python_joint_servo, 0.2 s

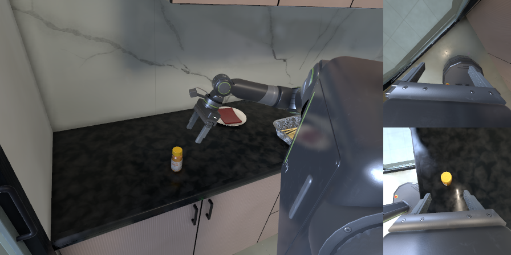R joints -5 59 116 68 -76 -20, 422 -388 993, 32 28 -91, 66 -75 0, 82. L joints 5 1 85 1 -90 1, 425 234 754, 0 0 -100, 0 -100 0, 110. Torso joints 828. Camera 227 294 1512, 24 -78 -57, -94 -34 8
right.servo_j([-0.080, 1.026, 2.032, 1.190, -1.319, -0.347])
right.gripper.move(0.082)
left.servo_j([0.092, 0.018, 1.486, 0.019, -1.575, 0.021])
left.gripper.move(0.110)
torso.move(0.828)

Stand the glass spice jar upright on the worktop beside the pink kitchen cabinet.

finish()
